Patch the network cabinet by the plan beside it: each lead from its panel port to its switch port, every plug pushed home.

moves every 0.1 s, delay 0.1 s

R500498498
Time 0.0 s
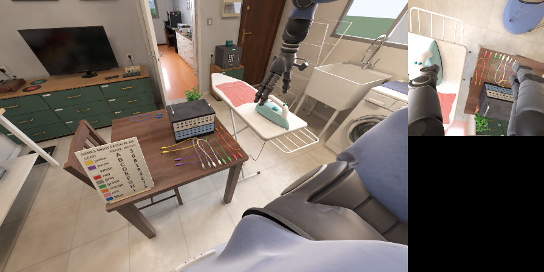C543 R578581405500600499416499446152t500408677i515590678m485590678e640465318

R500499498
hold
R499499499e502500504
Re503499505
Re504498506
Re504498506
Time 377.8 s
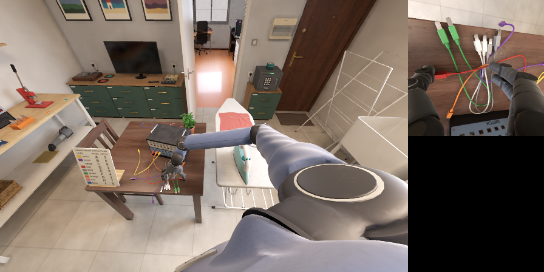C543 R439735389470595501405470503109t500409673i515535677m485547678e570623385

R502499516t500524507
R502500511t500514506
R501499506t500505504
R500495499t500494500
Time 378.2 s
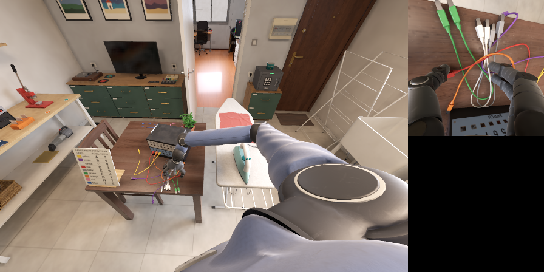C543 R440734395470595501405470504087t500431681i515535677m485547678e570622386

R499489495t500477493
R499478493e504489505
R499471494t500489496e504487506
R499478496t500501500
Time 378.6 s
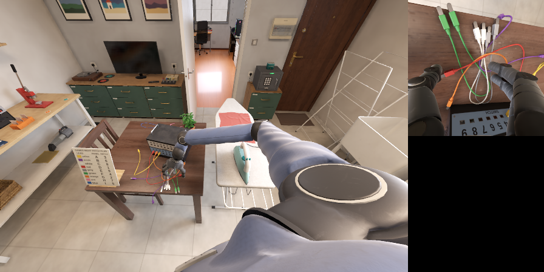C543 R440727393469595501405469503108t500410675i515535677m485547678e572618387

Rt500505501
hold
R499499499
Rt500501500
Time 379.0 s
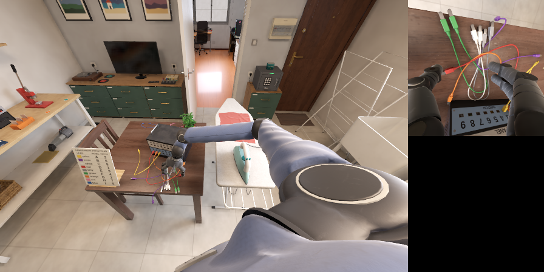C543 R440725392469595501405469503103t500415676i515535677m485547678e572618388

hold
R492499494
R479501488
R468502483
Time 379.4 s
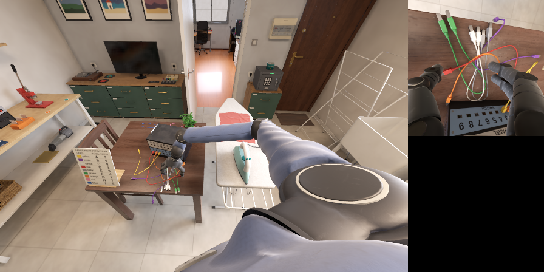C543 R436726390469595501405469503102t500416676i515535677m485547678e568620388

R464502482
R472501486
R487500492
hold
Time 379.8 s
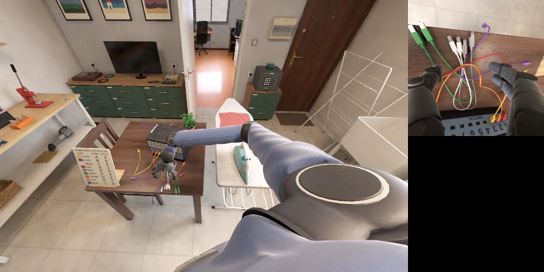C543 R426727385470595501405470503102t500416676i515535677m485547678e559623387

hold
hold
R499503499
R499507498
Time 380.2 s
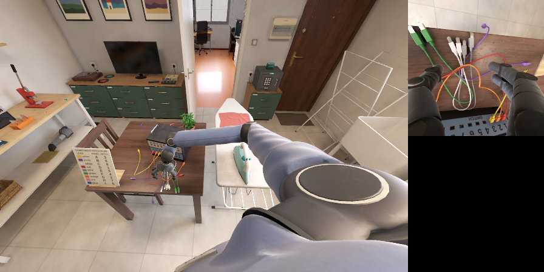C543 R425727385469595501405469503102t500416676i515535677m485547678e558623387

R500508498e498501500
R501507499
R501506499
R501507498
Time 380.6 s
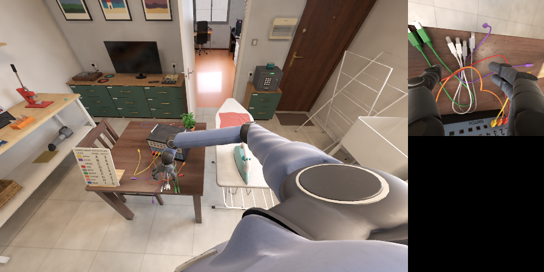C543 R426731385469595501405469503102t500416676i515535677m485547678e558624387

R500507499
R499507499
hold
R500500498
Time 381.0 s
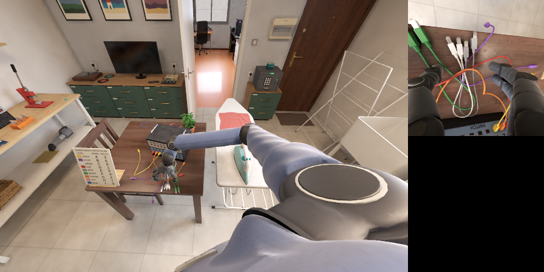C543 R426734385469595501405469503102t500416676i515535677m485547678e558625386

hold
hold
R500500499
R499501499
hold
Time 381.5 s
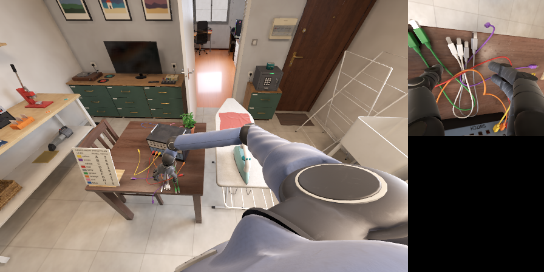C543 R426734385469595501405469503102t500416676i515535677m485547678e558626386

Rt500499500
R500499499t500496499
Rt500493499
Rt500493499
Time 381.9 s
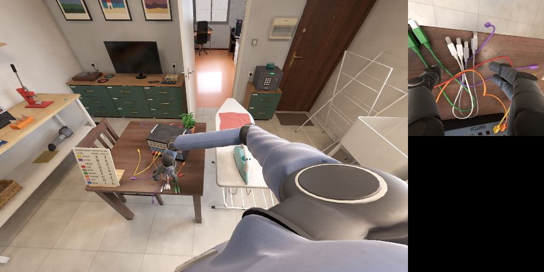C543 R426734385469595501405469503106t500413676i515535677m485547678e558626386

Rt500494499
R500500499t500497499
R500501499t500502499
Rt500506500
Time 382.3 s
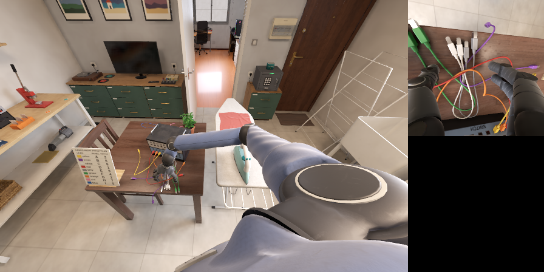C543 R426735385470595501405470503110t500408675i515535677m485547678e557626386

R500501499500500500500t500508500
Rt500512501
Rt500511502
Rt500507504
